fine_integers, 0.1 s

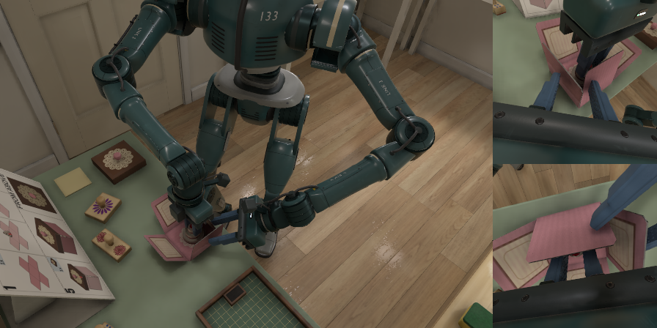R 512 23 41, 0 1 -100, 47 89 1, 22. L 516 85 62, 26 -82 -52, -95 -30 1, 44. Base. Camera 952 274 839, -64 -19 -75, -33 94 5
51185,2253,4124,-7511,-30442,-106,2166,51593,8470,6182,18744,-13653,10522,4448,0,0,0

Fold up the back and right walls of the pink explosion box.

51186,2251,3727,-7499,-30418,-150,1676,51378,8614,6188,18775,-13686,10498,4949,-23,-5,-1
